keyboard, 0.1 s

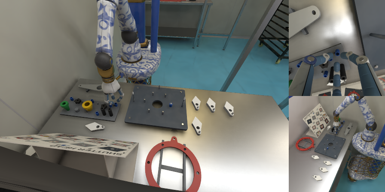R -175 557 491, 0 100 0, 49 0 -87, 23, tips 0 -19 146, 17 10 147, -17 10 146. Base. Camera 620, -1 73 68, 100 1 0

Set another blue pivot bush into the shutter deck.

> f4 x1
